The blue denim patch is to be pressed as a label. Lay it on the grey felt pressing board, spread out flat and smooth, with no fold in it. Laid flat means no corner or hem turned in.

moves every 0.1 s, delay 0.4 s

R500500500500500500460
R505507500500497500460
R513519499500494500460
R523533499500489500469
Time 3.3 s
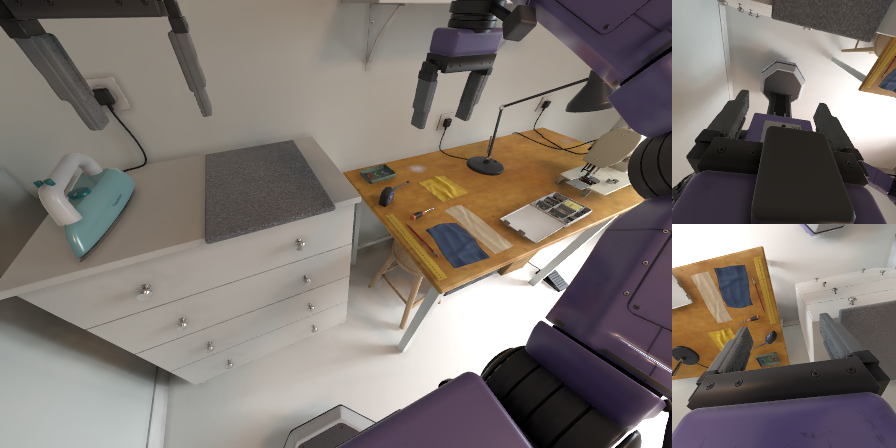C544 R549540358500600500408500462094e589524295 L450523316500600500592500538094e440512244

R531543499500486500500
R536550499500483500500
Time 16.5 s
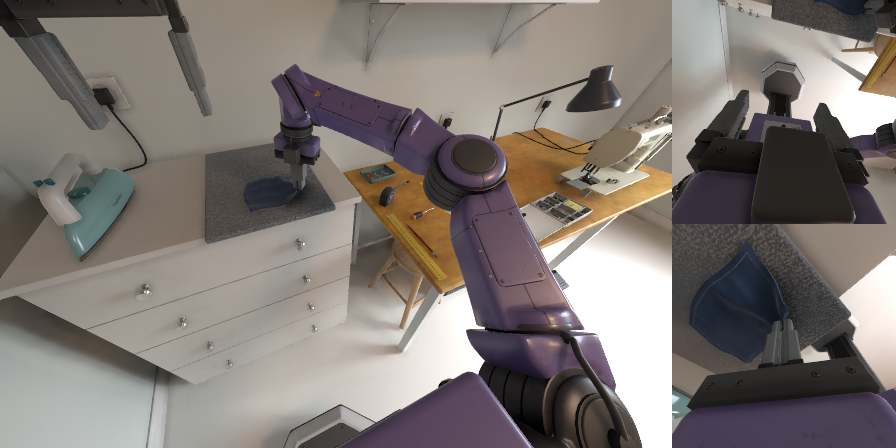C544 R477586373494600502596506474002e547545322 L450523316500600500592500538094e441512245

R498513501
R498509500
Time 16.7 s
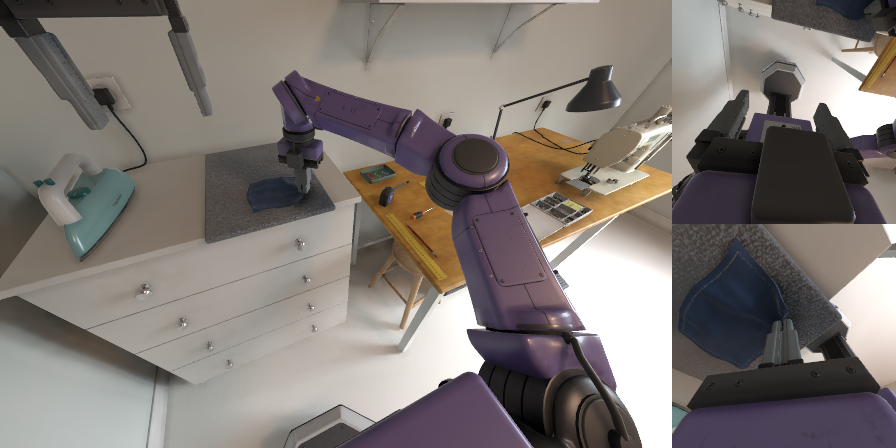C544 R480589372499600500597501474002e548545322 L450523316500600500592500538094e441512245

hold
hold
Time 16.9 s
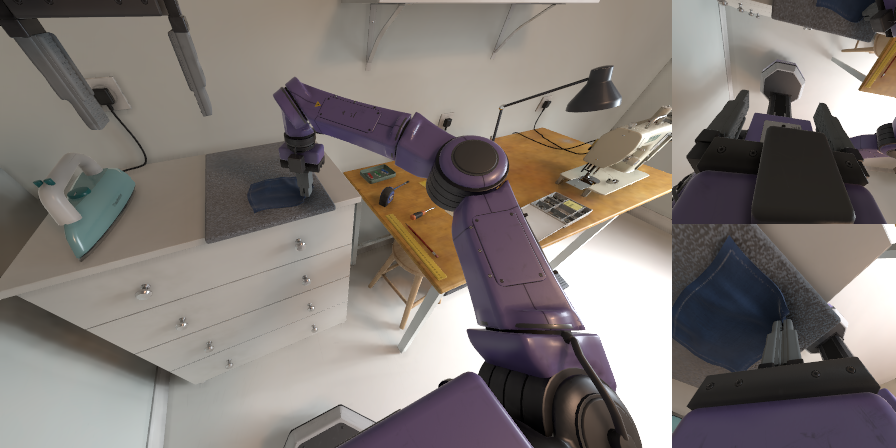C544 R481592372500600500597500474002e549546323 L450523316500600500592500538094e441512245

hold
R499505500499500500533
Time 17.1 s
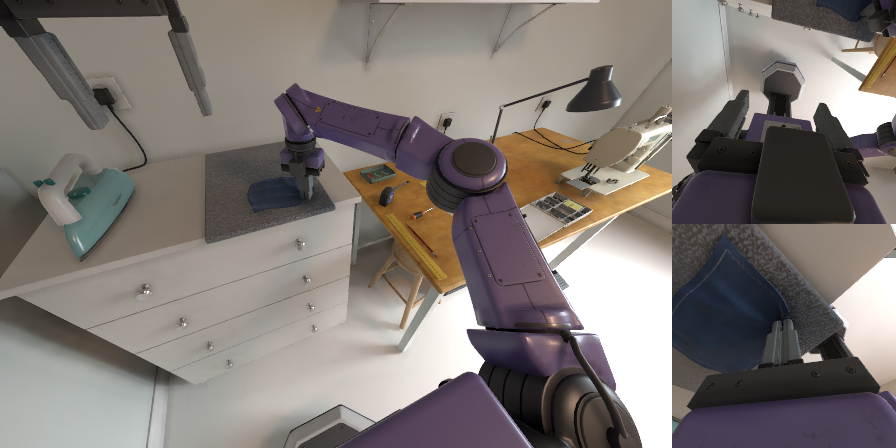C544 R481594372500600500597500474002e549547323 L450523316500600500592500538094e440512245

hold
hold
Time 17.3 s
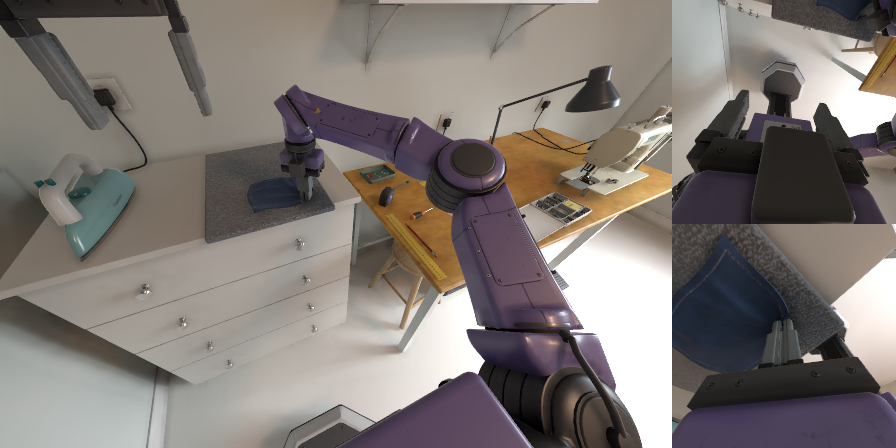C544 R480594372500600500596500474002e548548324 L450523316500600500592500538094e440512245

hold
R501505500
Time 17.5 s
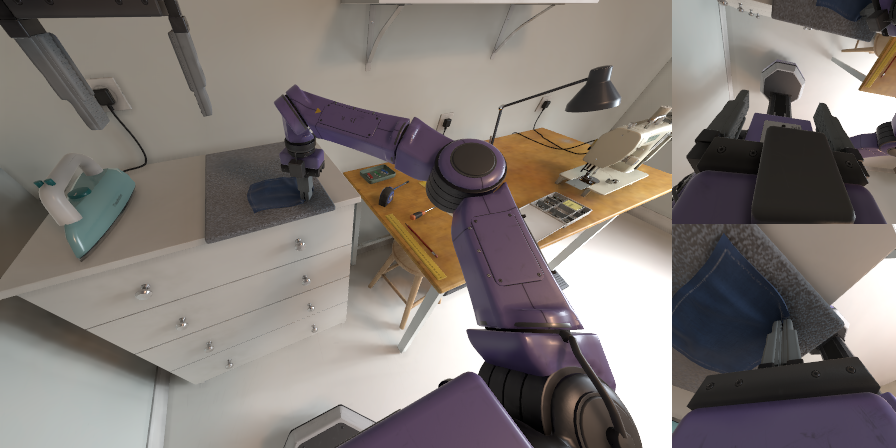C544 R481594372500600500596500474002e549548324 L450523316500600500592500538094e440512245

R501505501500500500500
L500500501
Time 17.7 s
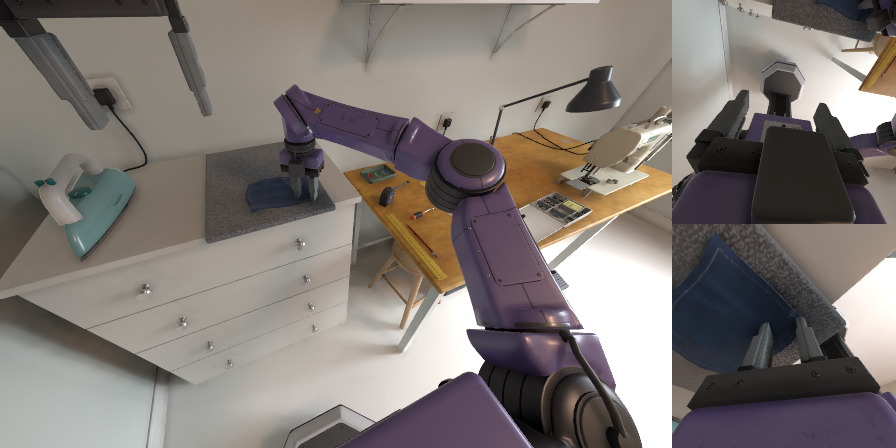C544 R480594372500600500596500474035e549548324 L450523316500600500592500538094e441512245

hold
hold
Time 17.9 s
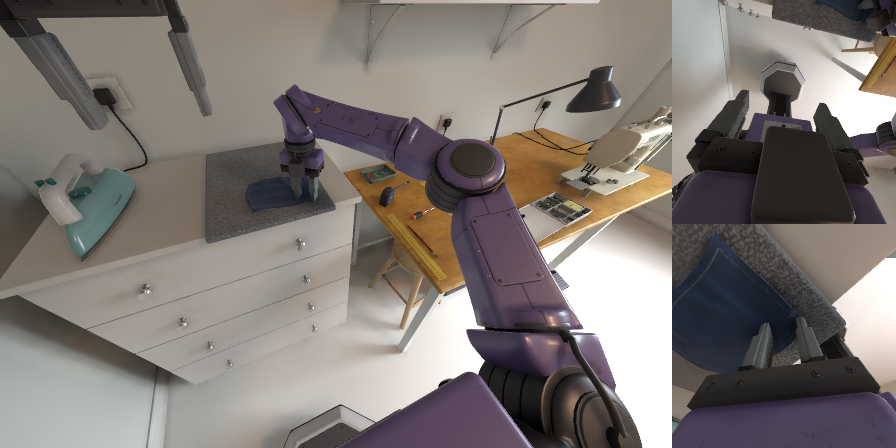C544 R480594372500600500597500474035e549548324 L450523316500600500592500538094e441512245

R501494501
R501481500
R502465499
R506453497
R515449492
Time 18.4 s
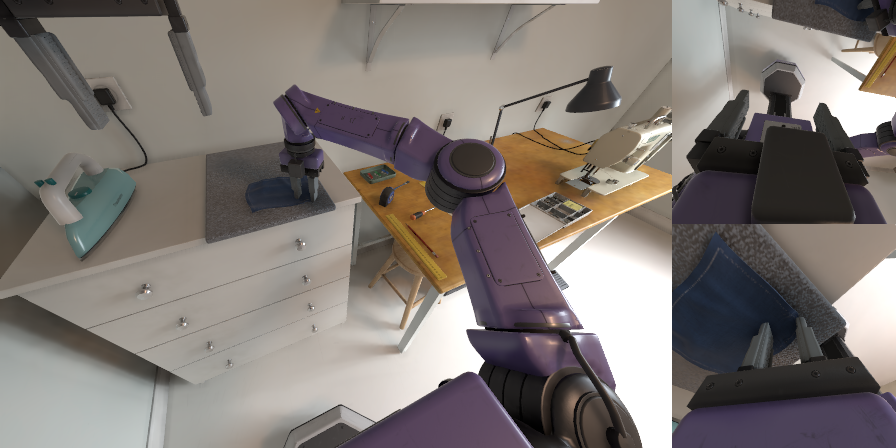C544 R480594372500600500597500474035e549548324 L450523316500600500593500538094e441512245

R524449487
R533453484 L501500500
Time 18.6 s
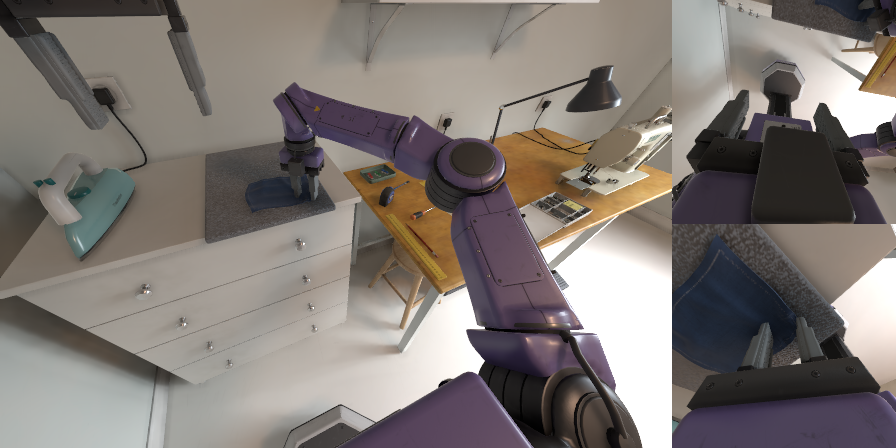C544 R481592372500600500597500474035e548546323 L450523316500600500592500538094e441512245

R536459483
R533466485
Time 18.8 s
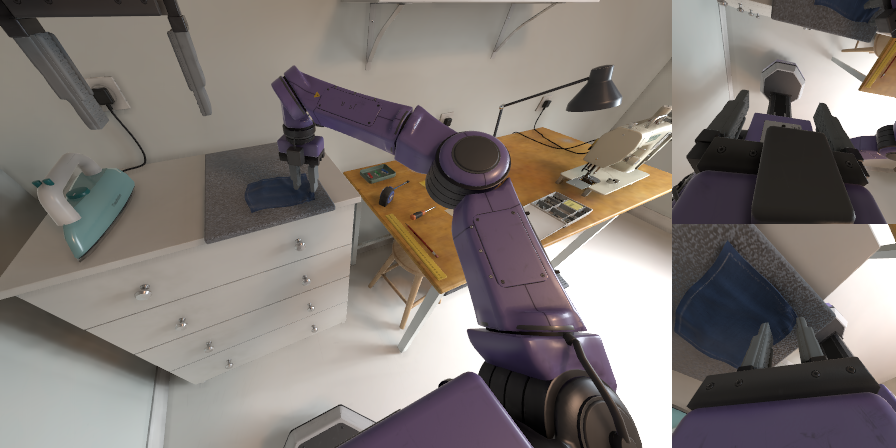C544 R481584371500600500597500474035e547543321 L450523316500600500592500538094e441512245

R527474487
R517484491
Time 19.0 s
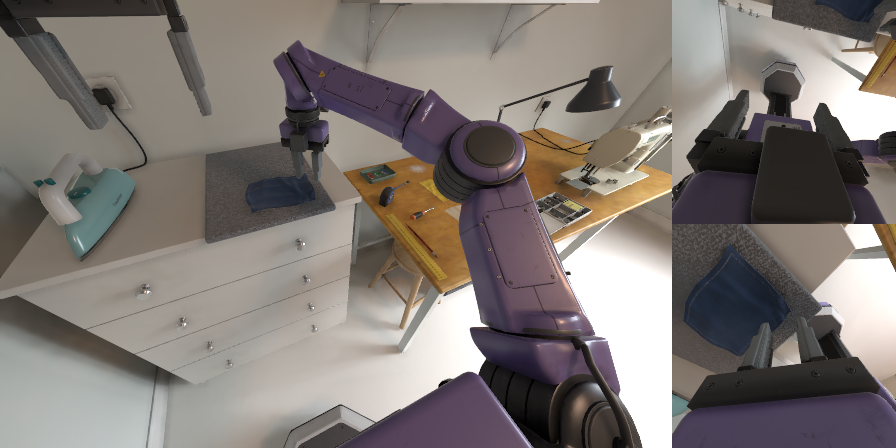C544 R485575370500600500597500474035e550539319 L450523316500600500592500538094e441512245

hold
hold
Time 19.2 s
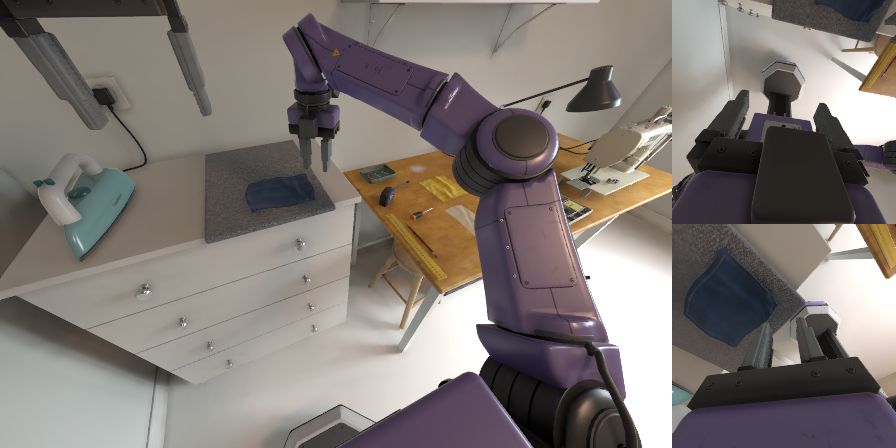C544 R491567367500600500597500474035e555534317 L450523316500600500592500538094e440512245

hold
hold
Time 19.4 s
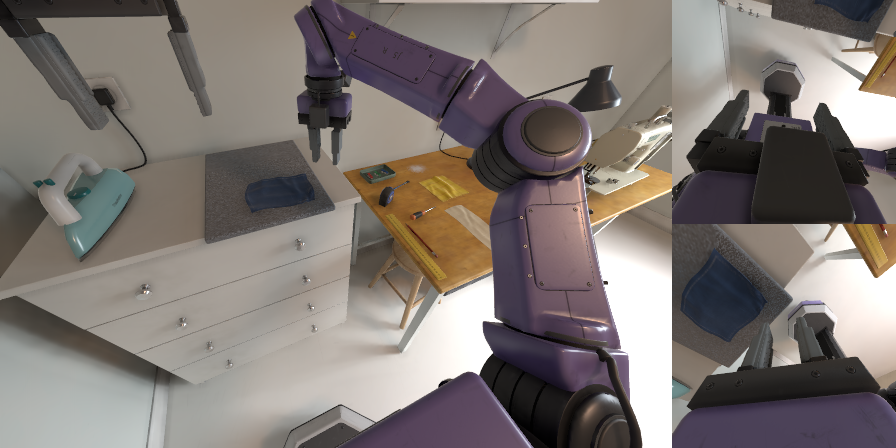C544 R496562364499600500597501474035e559532315 L450523316500600500592500538094e440512245

hold
hold
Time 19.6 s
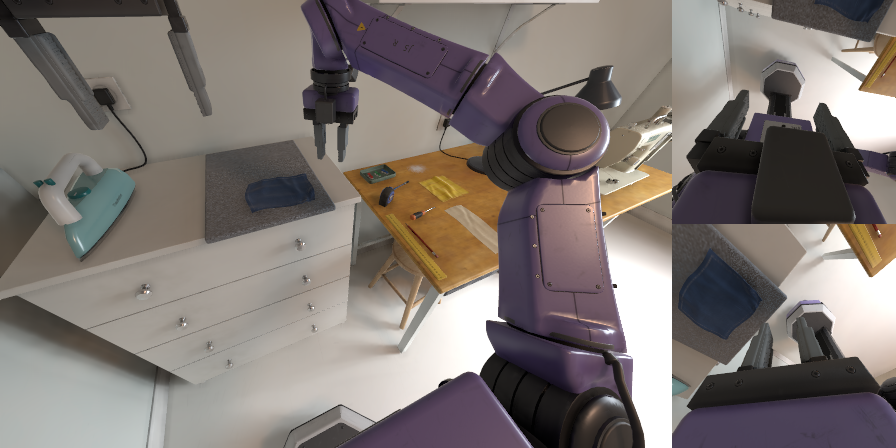C544 R498560363500600500597500474035e561531314 L450523316500600500592500538094e440512245

hold
hold
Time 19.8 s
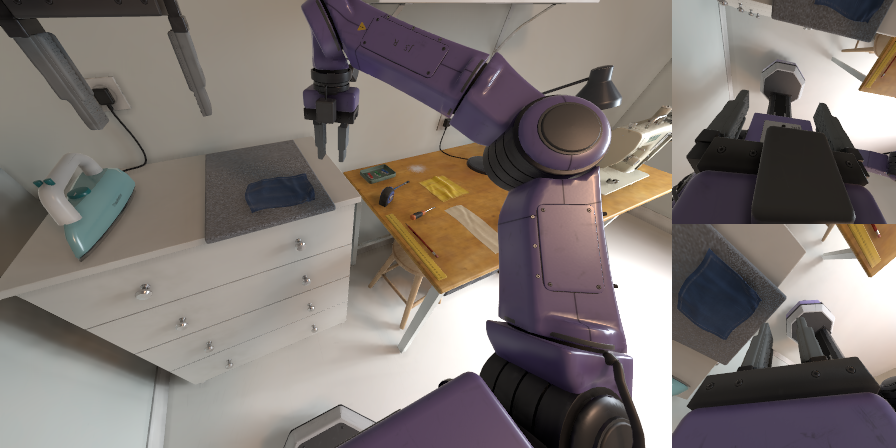C544 R498560363500600500597500474035e561531314 L450523316500600500592500538094e441512245

hold
R500499500
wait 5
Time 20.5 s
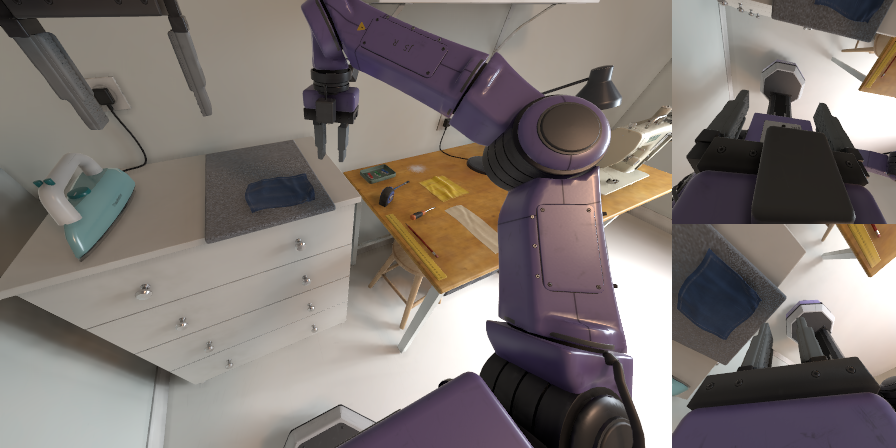C544 R498560363500600500597500474035e561531314 L450523316500600500592500538094e441512245

hold
hold
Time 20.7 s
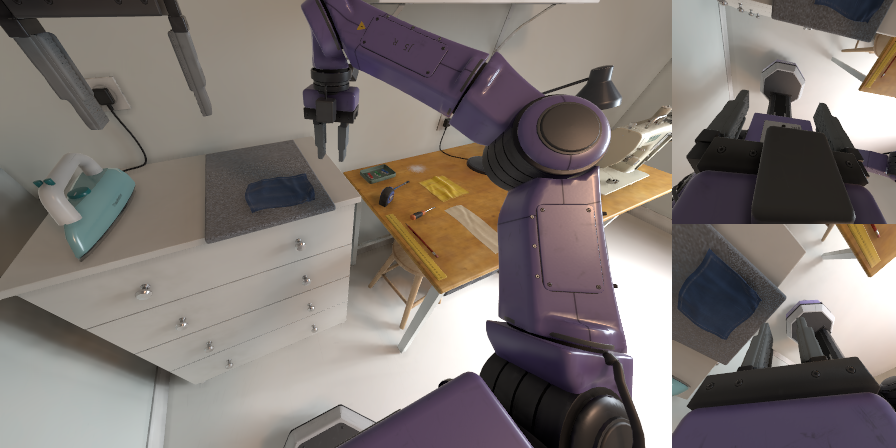C544 R498560363500600500597500474035e561531314 L450523316500600500592500538094e441512245

hold
hold
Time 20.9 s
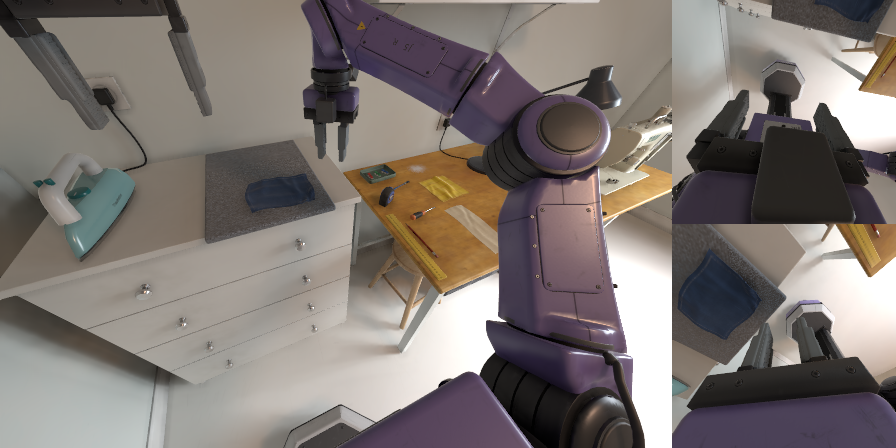C544 R498560363500600500597500474035e561531314 L450523316500600500592500538094e441512245

hold
hold
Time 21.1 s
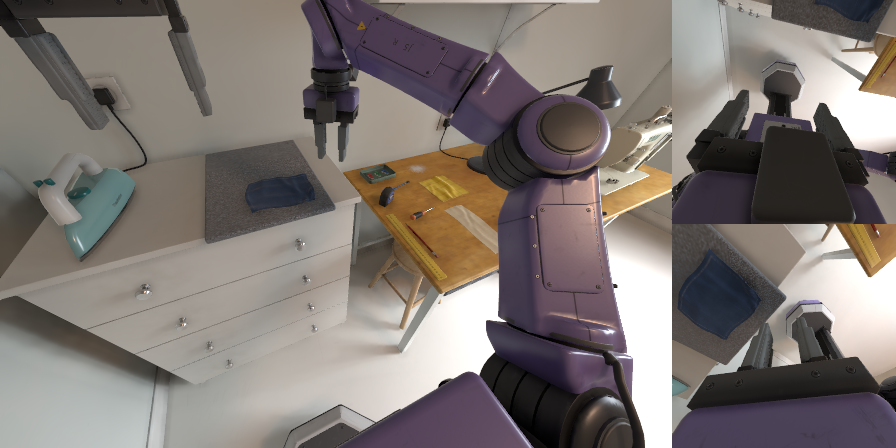C544 R498560363500600500597500474035e561531314 L450523316500600500592500538094e441512245

done
